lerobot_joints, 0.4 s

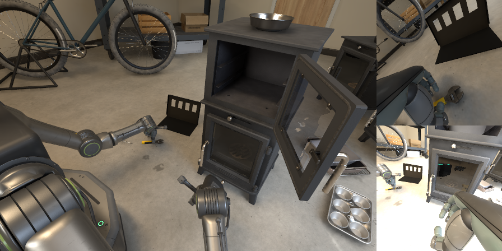R joints -3 59 135 58 -65 48, 459 -351 264, 0 43 -90, 100 0 0, 11, tips 21 35 128, 21 76 130, 8 52 89, -12 48 78, -26 46 71. L joints 41 -3 51 -30 -71 63, 786 204 23, 0 0 -100, -72 -69 0, 16, tips 20 -32 128, 20 -80 130, 8 -52 88, -12 -48 78, -25 -46 70. Torso joints 62. Camera 55 -580 921, 66 46 -59, 59 -81 3
{"right_j1.pos": -3.3, "right_j2.pos": 59.4, "right_j3.pos": 135.3, "right_j4.pos": 57.6, "right_j5.pos": -65.3, "right_j6.pos": 48.1, "right_grip.pos": 10, "right_thumb_x.pos": 20.8, "right_thumb_y.pos": 34.9, "right_thumb_z.pos": 128.1, "right_index_x.pos": 20.8, "right_index_y.pos": 76.3, "right_index_z.pos": 129.9, "right_middle_x.pos": 7.7, "right_middle_y.pos": 52.1, "right_middle_z.pos": 88.5, "right_ring_x.pos": -12.0, "right_ring_y.pos": 48.2, "right_ring_z.pos": 78.5, "right_little_x.pos": -25.8, "right_little_y.pos": 46.3, "right_little_z.pos": 70.6, "left_j1.pos": 41.1, "left_j2.pos": -2.7, "left_j3.pos": 51.1, "left_j4.pos": -30.4, "left_j5.pos": -70.6, "left_j6.pos": 62.6, "left_grip.pos": 14, "left_thumb_x.pos": 20.1, "left_thumb_y.pos": -32.0, "left_thumb_z.pos": 128.1, "left_index_x.pos": 20.3, "left_index_y.pos": -80.1, "left_index_z.pos": 130.0, "left_middle_x.pos": 7.7, "left_middle_y.pos": -51.9, "left_middle_z.pos": 88.2, "left_ring_x.pos": -11.5, "left_ring_y.pos": -48.1, "left_ring_z.pos": 78.2, "left_little_x.pos": -25.5, "left_little_y.pos": -46.5, "left_little_z.pos": 70.5, "t1.pos": 62.2}

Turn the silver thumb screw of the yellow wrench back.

{"right_j1.pos": -3.3, "right_j2.pos": 59.4, "right_j3.pos": 135.3, "right_j4.pos": 57.6, "right_j5.pos": -65.4, "right_j6.pos": 48.1, "right_grip.pos": 10, "right_thumb_x.pos": 20.8, "right_thumb_y.pos": 35.3, "right_thumb_z.pos": 128.2, "right_index_x.pos": 20.8, "right_index_y.pos": 76.1, "right_index_z.pos": 129.8, "right_middle_x.pos": 7.7, "right_middle_y.pos": 52.3, "right_middle_z.pos": 88.6, "right_ring_x.pos": -12.0, "right_ring_y.pos": 47.7, "right_ring_z.pos": 77.9, "right_little_x.pos": -25.5, "right_little_y.pos": 46.2, "right_little_z.pos": 70.5, "left_j1.pos": 40.9, "left_j2.pos": -2.6, "left_j3.pos": 55.2, "left_j4.pos": -29.7, "left_j5.pos": -74.0, "left_j6.pos": 60.4, "left_grip.pos": 14, "left_thumb_x.pos": 20.8, "left_thumb_y.pos": -31.4, "left_thumb_z.pos": 128.6, "left_index_x.pos": 20.3, "left_index_y.pos": -80.1, "left_index_z.pos": 130.0, "left_middle_x.pos": 7.7, "left_middle_y.pos": -52.1, "left_middle_z.pos": 87.7, "left_ring_x.pos": -11.6, "left_ring_y.pos": -48.4, "left_ring_z.pos": 77.5, "left_little_x.pos": -25.2, "left_little_y.pos": -46.4, "left_little_z.pos": 70.1, "t1.pos": 62.2}
